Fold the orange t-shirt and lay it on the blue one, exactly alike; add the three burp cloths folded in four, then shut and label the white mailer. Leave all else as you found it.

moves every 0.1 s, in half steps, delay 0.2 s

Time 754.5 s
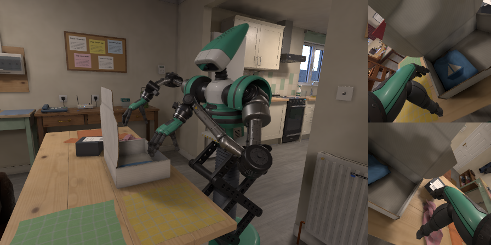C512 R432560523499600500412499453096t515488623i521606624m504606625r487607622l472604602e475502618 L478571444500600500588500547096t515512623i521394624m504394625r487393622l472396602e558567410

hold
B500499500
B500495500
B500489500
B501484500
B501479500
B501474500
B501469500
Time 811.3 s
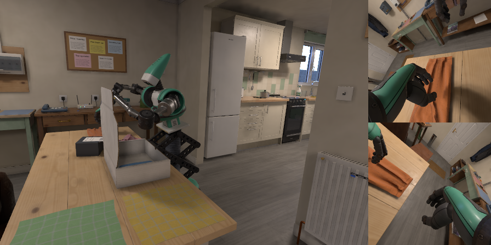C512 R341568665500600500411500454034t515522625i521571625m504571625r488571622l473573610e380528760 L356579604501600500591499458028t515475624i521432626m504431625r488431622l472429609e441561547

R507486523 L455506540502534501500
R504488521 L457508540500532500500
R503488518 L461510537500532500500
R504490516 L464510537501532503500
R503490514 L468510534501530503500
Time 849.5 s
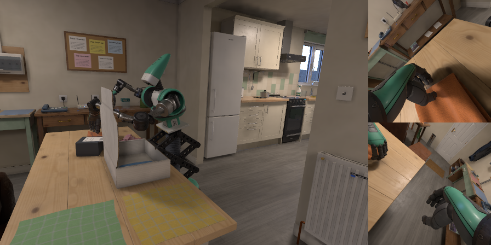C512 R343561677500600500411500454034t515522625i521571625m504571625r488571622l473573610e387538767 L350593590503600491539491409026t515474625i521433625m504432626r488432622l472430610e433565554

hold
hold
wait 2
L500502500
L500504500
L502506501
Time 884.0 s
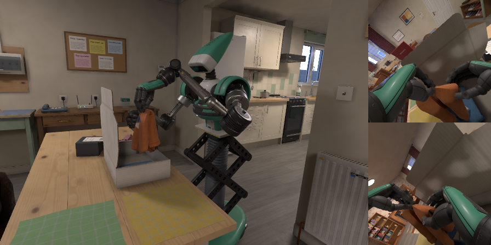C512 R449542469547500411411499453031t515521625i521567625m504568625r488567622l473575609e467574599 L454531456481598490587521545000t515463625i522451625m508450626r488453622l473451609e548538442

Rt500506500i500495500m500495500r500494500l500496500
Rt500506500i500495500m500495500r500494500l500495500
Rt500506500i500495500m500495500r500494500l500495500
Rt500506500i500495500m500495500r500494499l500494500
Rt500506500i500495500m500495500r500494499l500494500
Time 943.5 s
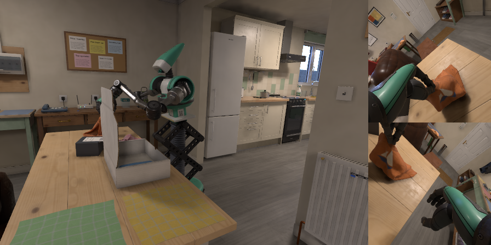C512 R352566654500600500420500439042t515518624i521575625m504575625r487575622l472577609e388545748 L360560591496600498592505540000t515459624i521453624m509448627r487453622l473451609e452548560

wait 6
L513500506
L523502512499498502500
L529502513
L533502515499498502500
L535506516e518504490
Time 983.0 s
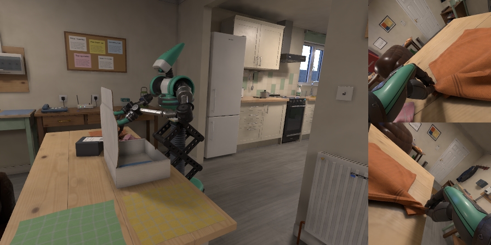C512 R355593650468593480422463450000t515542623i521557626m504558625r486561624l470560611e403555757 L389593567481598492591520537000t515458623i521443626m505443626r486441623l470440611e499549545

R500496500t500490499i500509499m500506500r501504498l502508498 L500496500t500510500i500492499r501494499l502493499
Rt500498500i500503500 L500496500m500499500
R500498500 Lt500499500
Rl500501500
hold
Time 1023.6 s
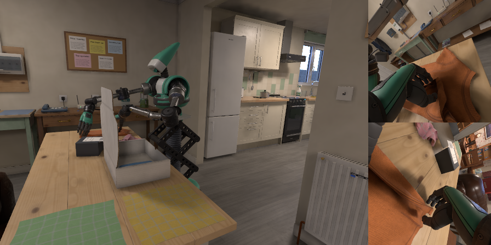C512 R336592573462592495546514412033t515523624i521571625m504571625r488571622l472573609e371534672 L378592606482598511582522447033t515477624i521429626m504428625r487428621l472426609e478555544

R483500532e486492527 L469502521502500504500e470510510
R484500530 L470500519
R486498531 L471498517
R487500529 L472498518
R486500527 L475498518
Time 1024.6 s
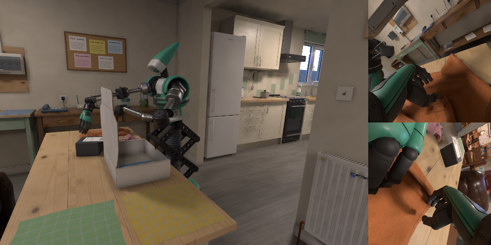C512 R329592588461592497545516412033t515523624i521571625m504571625r488571622l472573609e366533685 L364592615480597513581524447033t515477624i521429626m504428625r487428621l472426609e464559550

R495476509495502497500 L496476502495504492500
R497472505495502497500 L496472502497504493500
R500474504497502498500 L498472503496506495500
R499476506497502498500 L499474502496504495500
R500476504 L500476500498504496500
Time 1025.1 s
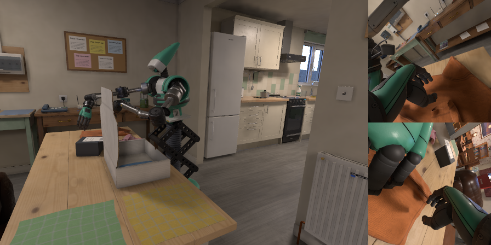C512 R328586590464593493544510411033t515523624i521571625m504571625r488571622l472573609e365532690 L363586616486598510579517442033t515477624i521429626m504428625r487428621l472426609e459556550

R499486502 L500486500499502497500
hold
R501500498
hold
R498498503498500499500 L503498499
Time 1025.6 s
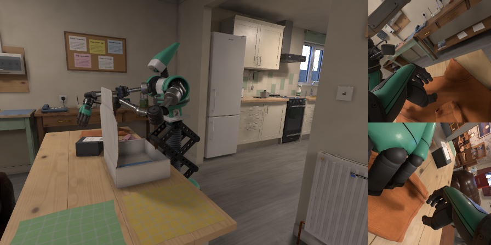C512 R327582590464593492543509410033t515523624i521571625m504571625r488571622l472573609e364531691 L363582616489599509579514440033t515477624i521429626m504428625r487428621l472426609e456554550

R488494523498500496500 L507494488497504501500
R479488546499498495500e493494535 L512490477496506500500
R476486558500496493500e493494543 L516486470496506500500
R478486564498496492500e494498548 L517486468496506500500
R480486567497496489500 L515486467494508499500
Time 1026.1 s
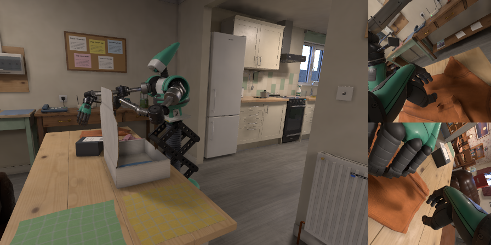C512 R324580597467594490544507411033t515523624i521571625m504571625r488571622l472573609e363531695 L365581612489599507577513437033t515477624i521429626m504428625r487428621l472426609e457553549

R483486571499496490500 L512486468494510499500
R487488572500494488500 L508488472494510499500
R494490571500492488500 L502490478493512500500
R507492577506486487500 L489492475488516504500
R522494583508478486500 L474494473484518507500
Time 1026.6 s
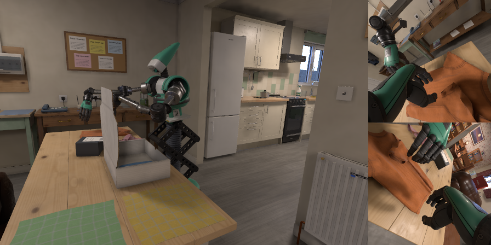C512 R320577616476596487549501413033t515523624i521571625m504571625r488571622l472573609e363531709 L368577604490599502571509430033t515477624i521429626m504428625r487428621l472426609e461549545

R537494586511474486500e508490552 L459496468481520507500
R550496584511474486500e508488552 L448496466481520507500
R556496569510474487500 L444496469483518509500
R559498552509474489500 L444500473488516509500
R558500535510476492500 L440502483490512508500
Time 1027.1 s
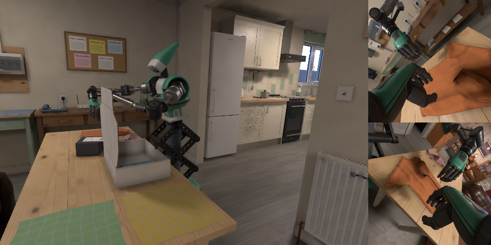C512 R330576638490599491566500425033t515523624i521571625m504571625r488571622l472573609e365530723 L358576595483598490557502418033t515477624i521429626m504428625r487428621l472426609e454546547

R558504524509478494500 L435504496493506508500
R558506516506480494500 L431508510495504509500
R554506512505480496500 L429508520498506508500
R551506505505482496500 L430510527496506507500
R550508498505484496500 L430510530496504507500
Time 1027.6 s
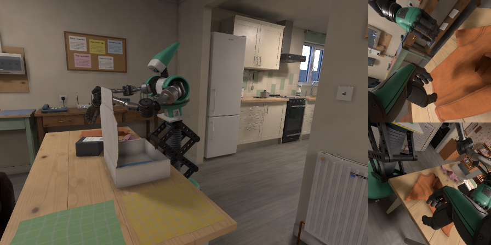C512 R346577646497600496581500441033t515523624i521571625m504571625r488571622l472573609e368530730 L340577594475596485550499413033t515477624i521429626m504428625r487428621l472426609e442544554

R547508491505484496500e496498491 L433512530497504505500
R541508490504486498500 L441510528499504506500
R523504493 L466506517
R508500498501498498500 L490500505
R503498499
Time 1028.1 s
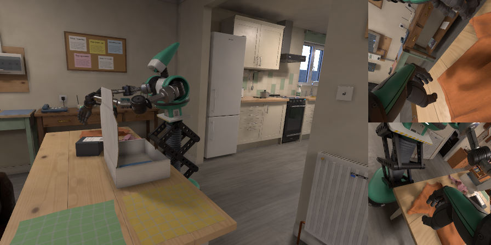C512 R358579645500600500588500453033t515523624i521571625m504571625r488571622l472573609e367531729 L323581602470594485545500411033t515477624i521429626m504428625r487428621l472426609e427541569

hold
R500500500500502500500 L499500502
R502504504500506500500 L497504505
R508508507500514500500 L497506510497500501500
R511514509500518500500 L495512511
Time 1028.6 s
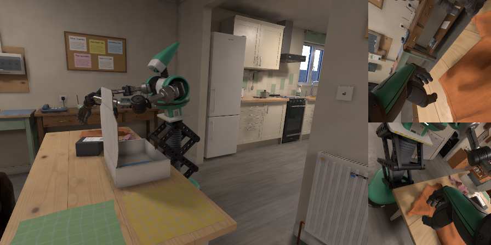C512 R359579645500600500588500452033t515523624i521571625m504571625r488571622l472573609e367531729 L322581602470594484546500411033t515477624i521429626m504428625r487428621l472426609e426541571

R510518511500520500500 L494516513
R510522511500524500500 L494520513
R508526510500526500500 L494522513498498499500
R505528508500524500500 L497526510
R503530507500522500500 L498528508e498502508
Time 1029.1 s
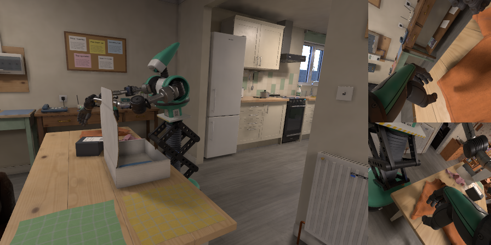C512 R361583647500600500579500438033t515523624i521571625m504571625r488571622l472573609e370532736 L321584605470594483546499411033t515477624i521429626m504428625r487428621l472426609e425542574

R502532504499516502500 L497530505
R501532503 L499528502
R502532501500502500500 L501530503
R500528500 L499526502
R500518500 L500514500
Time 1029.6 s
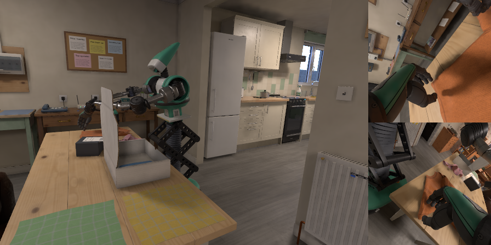C512 R362592648500600500567500426033t515523624i521571625m504571625r488571622l472573609e373533741 L320593607470594482547498412033t515477624i521429626m504428625r487428621l472426609e424544576

hold
hold
hold
hold
R500502500 L500502500
R500504500 L498504499
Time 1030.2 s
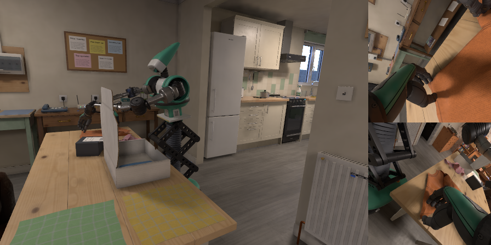C512 R362596648500600500567500426033t515523624i521571625m504571625r488571622l472573609e373535740 L320596607470594482547498412033t515477624i521429626m504428625r487428621l472426609e424545577

R502506501 L498506499
R502506501 L498506499
R500506500 L498506499
R500506500 L498508499
R500506500 Li500499500
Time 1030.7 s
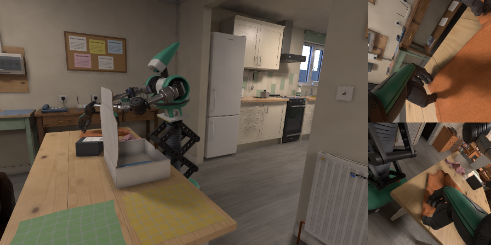C512 R362597648500600500567500426033t515523624i521571625m504571625r488571622l472573609e373535740 L319597606470594483546498411033t515477624i521430625m504428625r487428621l472426609e424545578

R499506502
Li500498500
hold
Rm500501501 Li501497501
L499508497
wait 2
R500508500t500503500i500498501m500498501r500497500l500497500 Lt500497500i500501500m500503500r500502500l500503500
R501506498t500505500i500496500m500496500r500495500l500495500 L500508496t500495500i500504500m500505500r500504500l500505500
R501506498t500505500i500495500m500496500r500495500l500495500 L501508494m500505500r500504500
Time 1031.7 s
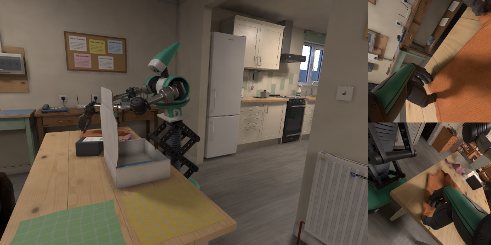C512 R362597648500600499567500426033t515523624i521570625m504570625r488571622l472573609e373536740 L319597606470594483546499411033t515477624i521430625m504428625r487428621l472426609e424545579

R501506498t500505500i500494500m500495500r500495500l500495500 L502508492t500496500i500504500m500505500r500504500l500505500
R502506497t500505500m500496500r500495500l500495500 L504510493t500496500i500505500m500505500r500504500l500505500
R502506497i500495500m500496500r500495500l500495500 L505510491t500496500i500505500m500505500r500504500l500505500
R501506498t500504500i500494500m500496500r500495500l500495500 L503510490t500496500i500505500m500505500r500504500l500505500
R501506498t500505500i500494500m500496501r500495500l500495500 L503510490t500496500i500506500m500505500r500504500l500505500
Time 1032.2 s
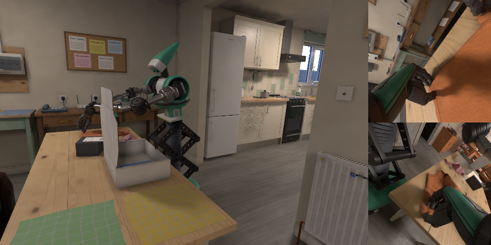C512 R363597647500600499567499426019t515530624i521564626m504564625r488564622l472566609e373536740 L319597606469594483546499411021t515471624i521433626m504436625r487434621l472434609e424545578

R502508497i500494500m500496501r500495500l500495500 L503510490t499496500i500506500m500506500r500504500l500505500
R502508497t500505500i500494500m500495500r500495500l500495500 L505510491t499496500i501507500m500506500r500504500l500505500
R501506498t500505500i500494500m500495500r500495500l500495500 L505510491t500496500i501507500m500506500r500504500l500505500
R500506500t500505500i500493500m500495500r500495500l500495500 Lt500495500i501507499m500506500r500505500l500505500
Rt500506500i500493499m500495500r500495500l500495500 Lt500495500i500508499m500506500r500505500l500506500
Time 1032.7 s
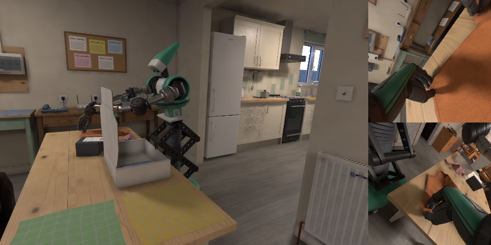C512 R364597646500600499567499426007t515535625i521556626m504557625r487556622l472558609e373536739 L320597605469594483546499411008t515465624i521440626m504444626r487440621l472442609e425546577

Rt500507499i500492498m500495500r500494500l500495500 Lt500495500i500508499m500506499r500505500l500506500
Rt500508499m500494500r500494500l500495500 Lt500494499m500505499r500505500l501505500
Rt500507498i499496498m500499499 Lt500492499i500508498r500505500
Rt501521493i498489496m501496498 Lt501489497r500506500
Rt504535484i497482492m501492495 Lt503474490i499514494m501508496
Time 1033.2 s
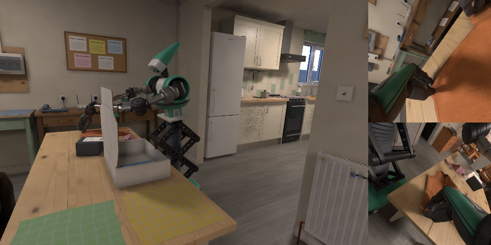C512 R364597646500600499567500426001t515536626i522551626m504552626r487548622l472550609e373536739 L320596605469594483546499411000t515463625i521445627m503450626r487448622l472450609e425546576

Rt506544477i497477489m501488494 Lt505462480i498522490m502512493
Lt505459477i497524488m502514492
Li497524489
hold
Lt505460478
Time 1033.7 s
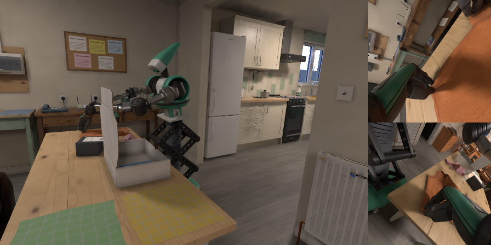C512 R364597646500600500567500426000t514538625i522550625m504552625r487547622l472549609e373536739 L320596604470594483546499411000t515461625i521446626m504450626r487453622l473451609e425546576

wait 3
R500504500
R500496500502500501500 L502508497501500498500
R499486497503502502500 L501504494503500499500
R500478496503502502500 L501502494503500502500
R503474495503502502500 L501498494503500502500
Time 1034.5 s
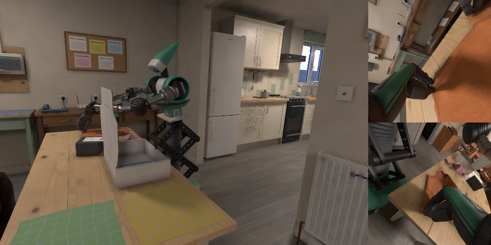C512 R364596646499600500567501426000t514538625i522550626m504552625r487547622l472549609e373536739 L320596604470594484547500412000t516461625i522446627m505450626r487453622l473451609e425546576

R503474495505504503500 L503494495504502500500
R504474493505504503500 L502492497506502501500t504463480i497523489m500513493
R506474490507506504500 L502492497507500504500t502470486i497518492m500511494
R506472487508508507500 L501490494509500505500t501478491i498514494m500508496
R510472483508508507500 L502490492510500506500t502479492i499514495
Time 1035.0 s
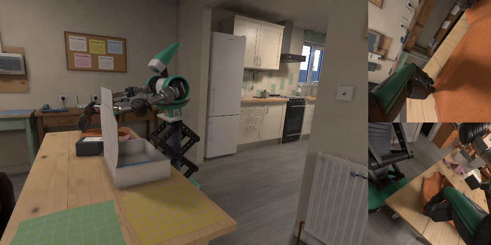C512 R364590645497600505564506424000t514538625i522550626m504552625r487547622l472549609e372534738 L321595603468594488546505411000t516461625i521446627m505450626r487453622l473451609e427547575

R512472479509510508500 L503490495510500506500i500514495
R515476476510510506500 L503492495511500505500t501479492
R514480473510510506500 L504494493511500505500
R516484470512512507500 L504494493511500505500
R517486468513512510500 L504492493513500506500
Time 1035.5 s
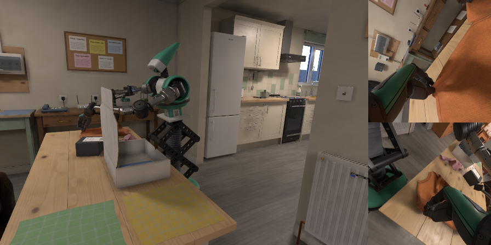C512 R367582640491599514557516419000t514539625i522550626m504552625r487547622l472549609e369531734 L321593602463593497545516412000t516461625i522446627m505450627r487453622l473451609e430549572

R519488465513512510500e482486452 L505494491513500506500
R520488463512512507500 L505496489513500506500
R518492462512512507500 L505496489513500506500
R517496464512512507500 L506498490513502506500
R517500464512512507500 L506500490513502506500
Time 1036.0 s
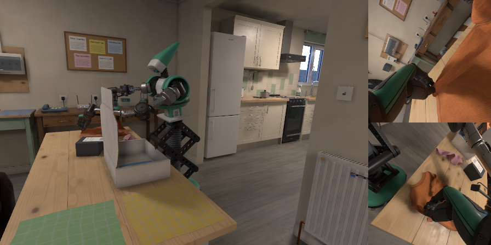C512 R372579631486595527546530416000t514539625i522550626m504552625r487547622l472549609e365529722 L322591600459591508544528415000t516461625i522446627m505450627r487453622l473451609e433553570

R517504464512512507500 L506502490511500505500
R519508465511512505500 L507502488511500505500
R517510464510510503500 L506500487513500506500
R516510465510510506500 L507504488513500506500
R517512468510512506500 L506502490511500505500
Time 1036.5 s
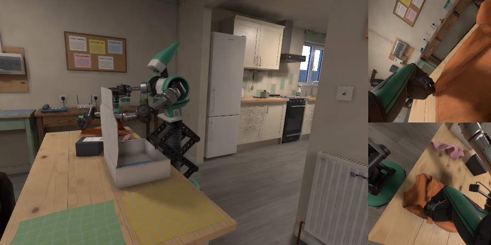C512 R376580621486591539534542416000t514539625i522550626m504552625r487547622l472549609e362528706 L323591597454587519542540419000t516461625i522446627m505450627r487453622l473451609e436556569

R515514472510512503500 L505502491511502505500
R512514472510510503500 L505504491511502505500
R513518475510508503500e508496456 L505506491511500505500
R512520477508508502500 L505504491510500503500
R511518478508510502500 L505504491510502503500
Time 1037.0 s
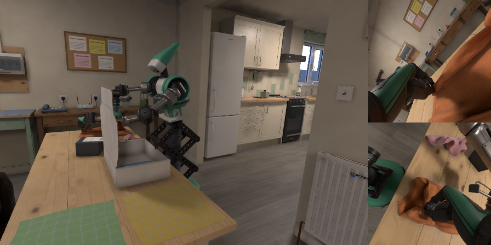C512 R380583613487586550524551418000t514539625i522550626m504552625r487547622l472549609e363528692 L325592595451582529539551423000t516461625i522446627m505450627r487453622l473451609e437559570

R510518480507508504500 L504504493510500503500
R509520482507508504500 L504506493510500503500
R507520485508506502500 L505506491507500504500
R506518487508506502500 L505506491507500504500
R505516489506506501500 L504504493507500504500
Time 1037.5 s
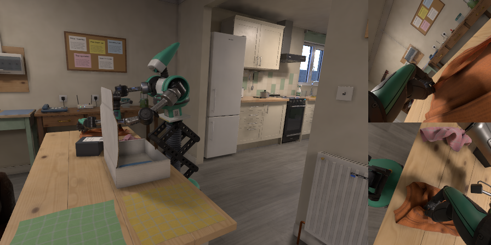C512 R383589608489581557516558420000t514539625i522550626m504552625r487547622l472549609e366529682 L326593592448577537537559428000t516461625i522446627m505450627r487453622l473451609e438560571

R501510494 L502502497
hold
R500500500500500500500
hold
hold
hold
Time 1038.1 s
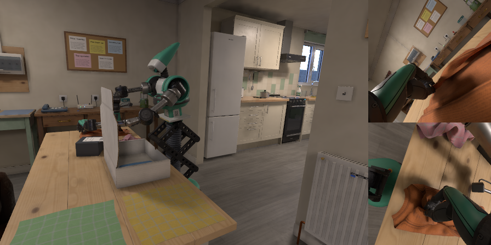C512 R383592606490579561513561422000t514539625i522550626m504552625r487547622l472549609e368530677 L326594591447575539536562430000t516461625i522446627m505450627r487453622l473451609e438561572

R501498503t506540479i496479490m501490495r500501500 L499498502t501480492i498513495m500507496r500499500l499500500
R501496503t504525488i498491495m500498497r499508501l498507501 L499496502t500491496i499504498m499499498r499492501l499494501
R499494502t502499498i499510500m500511500r499516502l498517501 L499494502t499507499i499491499m499486499r499480502l498485501
R499494502t502485499i500519500m500518500r499522500l499519500 L499494502t499516499i500484499m500482499r499479500l500479500
R501494503t502480500i499519500m501517500r500516499l502517499 L501494503t499518500i500483499m500484499r501486500
R501494503t501482500i499515499r501510499l502509499 L501496503t500513500m500489500r501492499l501492499
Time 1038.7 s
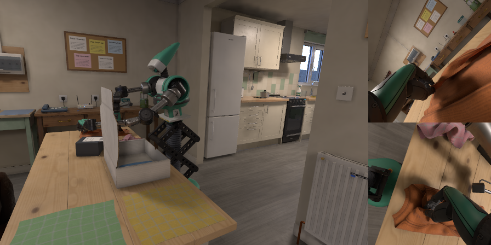C512 R383591606490579560513561422000t513540624i522553626m504555625r487554623l471556610e368530678 L326593592447575539536562430000t516461624i521445626m504446626r487445622l472445610e438561572

R500494500t500493500i499506499m500504500r501505499l501505500 L500498500t500505500i500496500m500495500l501495499
R499496497t500499500i500501500l500502500 L501496498
R500496496m500499501 L502494497
R500494496 L502496497
R502494497t500501500m500499500 L502496497
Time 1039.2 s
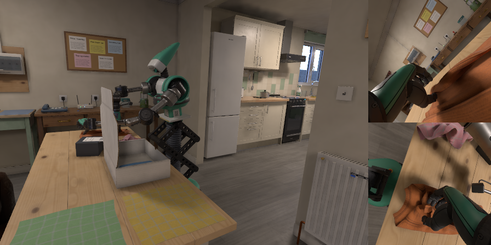C512 R383590606490579561513561422035t515522624i521572625m504572625r487571622l472573609e368529678 L326592592447575539536562430034t515478624i521428625m504429625r487429622l472428609e438561571

R502494497 L502496497
hold
hold
hold
hold
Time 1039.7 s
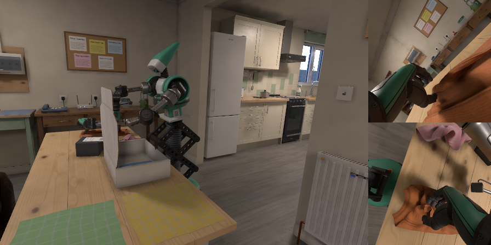C512 R383589605490579561513561422033t515523624i521571625m504571625r487572621l472573609e368529677 L326591591447575539536562430034t515478624i521429626m504429625r487429622l473427609e439561571

hold
R501498503494500499500 L500496504495500497500
R499496506485498498500 L500492507487500494500
R498494508479498496500 L501490510484500492500
R499494509477498495500 L501492510484500492500e504488481
R499496509477498495500 L501492510482498491500
R499498509475498494500 L501492510482498491500
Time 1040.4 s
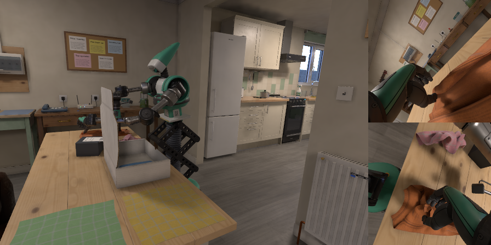C512 R383588606491586551515551416033t515523624i521571625m504571625r487572621l472573609e366530683 L327590592450580532539554425034t515478624i521429626m504429625r487429622l473427609e439560569

R499498509475498494500 L500494512479500492500
R499496509474500493500e493508554 L500494512477500491500
R499498509472498492500 L500494512477500491500
R499500509471498494500 L501496514477500488500
R498500508471498494500 L500500516475500487500
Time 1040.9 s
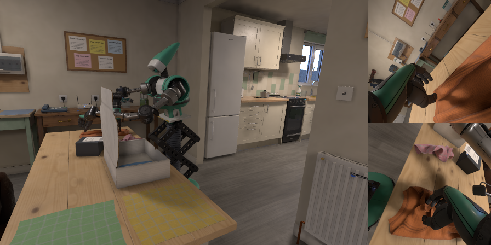C512 R383588607495596528518529406033t515523624i521571625m504571625r487572621l472573609e364532697 L327589594456589515543535417034t515478624i521429626m504429625r487429622l473427609e439556565

R498502508469498493500 L499502518472500488500
R498506508467498492500 L500508519468500488500
R499508506467496492500 L501512517468500488500
R500510507467496492500 L500510516469500486500
R499510506470498491500 L500508512469500486500
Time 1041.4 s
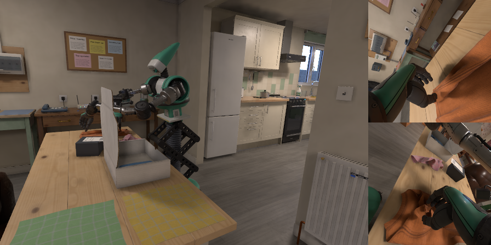C512 R382588608500600499521499402033t515523624i521571625m504571625r487572621l472573609e365538714 L327591598467594490545507411034t515478624i521429626m504429625r487429622l473427609e434550565

R500506500478498494500 L503504499477500491500
R503504488486500496500 L508502486489500495500
R506504475492500498500 L517502473495500497500
R510502468494500499500 L520500463497500498500
R510500468 L521500461e521496473
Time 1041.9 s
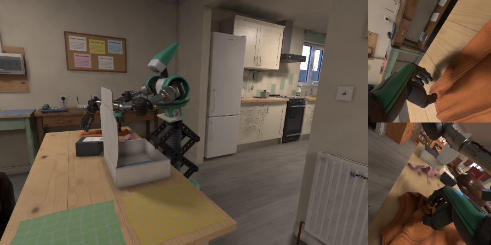C512 R383590607505597478522477405033t515523624i521571625m504571625r487572621l472573609e369543724 L328592597475592471545485412034t515478624i521429626m504429625r487429622l473427609e429545568

R507500469497500501500 L519500465498500499500
R508500467 L519498465
R510500468 L519500465
R508498472e496498472 L515500467
R505498477 L513498471
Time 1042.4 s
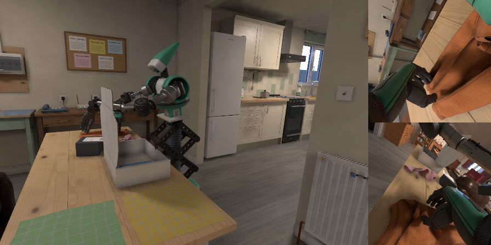C512 R385591598506597475523475406033t515523624i521571625m504571625r487572621l472573609e368546716 L334592587476592469545483412034t515478624i521429626m504429625r487429622l473427609e434544562

R504498486502502501500 L511496478503498499500
R501496494504504500500 L508494484504496500500
R501488498504504500500 L504488486504496500500
R502482501506504501500 L503482488504494500500
R501476503508504502500 L503478488506494501500
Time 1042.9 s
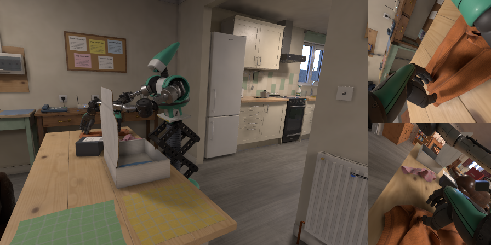C512 R386590593505597477521477405033t515523624i521571625m504571625r487572621l472573609e368545711 L336591580476593471547485413034t515478624i521429626m504429625r487429622l473427609e438545558

R501472503508504502500 L502474489506494501500
R502470504506504501500 L501472491504494500500
R503470507506504501500 L500472496504496500500
R500468507506502501500 L499472497504496500500
R502472508506502501500 L498474496504496500500
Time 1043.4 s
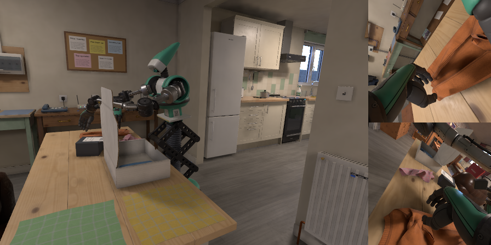C512 R386583594503599483518483403033t515523624i521571625m504571625r487572621l472573609e366542709 L337585577477594474551489415034t515478624i521429626m504429625r487429622l473427609e440543556

R501482505 L499484497
hold
hold
hold
R489494522500506500500 L498498499503490499500
R479488543500512500500 L497496498504482498500
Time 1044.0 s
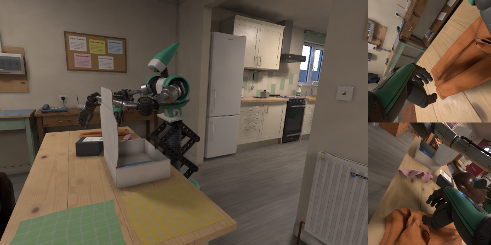C512 R386578596502599487516486402033t515523624i521571625m504571625r487572621l472573609e365539709 L337581577477594476553491416034t515478624i521429626m504429625r487429622l473427609e440542555

R471484555500514500500 L496494500504478498500
R468482560500516500500 L496494500505476499500
R467484562500518500500e508478568 L497496498507474497500
R467486562500518500500 L497496498507472497500e499494497
R464486563501520498500 L496496500507470497500
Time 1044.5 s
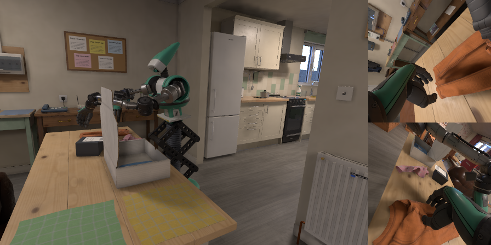C512 R380575607501599486506486401033t515523624i521571625m504571625r487572621l472573609e366537721 L336580577483596477565493425034t515478624i521429626m504429625r487429622l473427609e440542555

R464488563501522498500 L495496497507468497500
R465494561500522500500 L496500500508466495500
R465498558497522501500 L496498500507466497500
R464498555495524501500 L494498499508466498500
R462498552493526503500 L493500500508464498500
